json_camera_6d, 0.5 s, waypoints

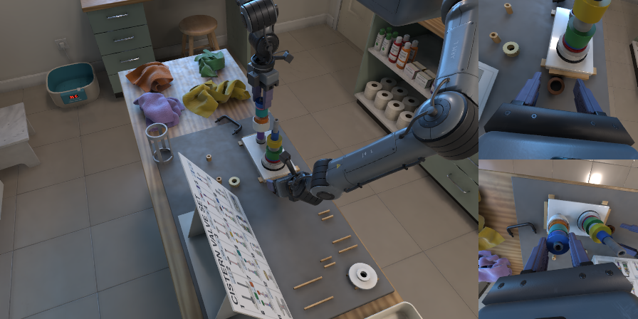R 73 -189 1142, 2 68 73, 61 57 -55, 40. L 128 66 1096, -24 -4 97, 94 -27 22, 62. Base. Camera 1697, -2 -68 -73
{"right": {"position": [0.073, -0.189, 1.142], "rotation": [0.792, -0.459, 0.403, 0.610, 0.569, -0.551], "gripper": 0.040}, "left": {"position": [0.128, 0.066, 1.096], "rotation": [-0.250, -0.963, -0.096, 0.939, -0.265, 0.220], "gripper": 0.062}, "base": [0.000, 0.000, 0.000]}

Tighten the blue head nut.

{"right": {"position": [0.072, -0.188, 1.141], "rotation": [0.752, -0.493, 0.437, 0.658, 0.539, -0.525], "gripper": 0.053}, "left": {"position": [0.127, 0.066, 1.096], "rotation": [-0.250, -0.964, -0.096, 0.939, -0.265, 0.220], "gripper": 0.062}, "base": [0.000, 0.000, 0.000]}
